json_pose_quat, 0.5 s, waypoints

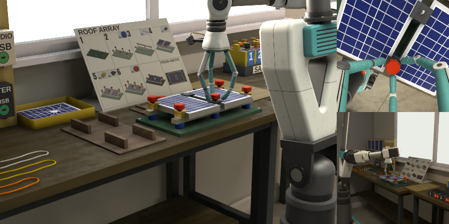R 467 -154 71, 0 0 -100, -4 -100 0, 38, tips 0 -25 200, 22 13 200, -22 13 200. Base. Camera -685 1087 525, 71 -64 -29, -67 -74 0
{"arm": {"position": [0.467, -0.154, 0.071], "rotation": [0.001, 1.000, -0.019, -0.002], "gripper": 0.038, "thumb": [0.000, -0.025, 0.200], "index": [0.022, 0.013, 0.200], "middle": [-0.022, 0.013, 0.200]}, "base": [0.000, 0.000, 0.000]}

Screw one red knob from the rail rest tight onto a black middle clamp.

{"arm": {"position": [0.467, -0.154, 0.072], "rotation": [0.000, 0.816, 0.578, -0.002], "gripper": 0.037, "thumb": [0.000, -0.024, 0.200], "middle": [-0.022, 0.013, 0.199]}}
